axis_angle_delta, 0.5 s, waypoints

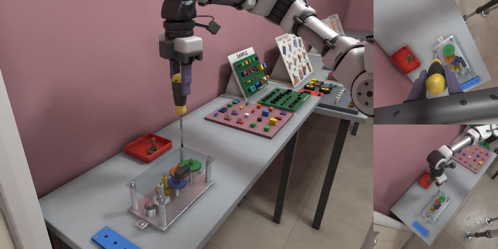R 552 326 1052, 0 -3 -100, -100 2 0, 33. Base. Camera 12 692 1275, 73 -52 -44, -58 -82 1

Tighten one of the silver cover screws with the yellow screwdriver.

position: 0.2 -0.1 -0.2; rotation: -0.01 -0.01 -1.00 69.5; gripper: 2.4
